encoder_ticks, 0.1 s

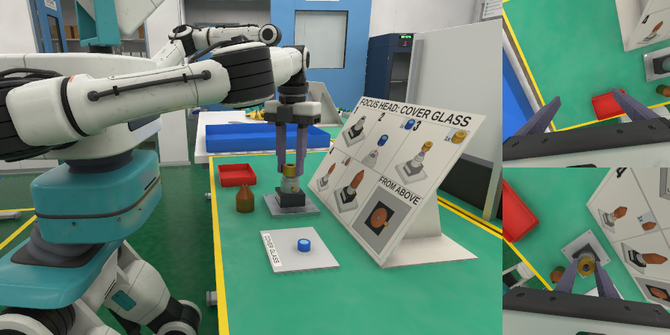R joints 100 -8 -88 64 -82 95 -162, 458 101 902, 0 0 -100, 82 -58 0, 39. L joints -23 123 29 94 120 -90 19, 425 418 986, 0 0 -100, 0 -100 0, 128. Torso joints 257. Base. Camera 361 -658 1139, 0 96 -29, 100 0 -1
3181,1959,1048,2780,1119,3126,203,39,1783,3442,2380,3117,3409,1026,2260,128,257,0,0,2048

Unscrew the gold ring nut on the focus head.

3180,1959,1049,2780,1118,3127,180,54,1783,3442,2380,3117,3409,1026,2260,128,257,0,0,2048
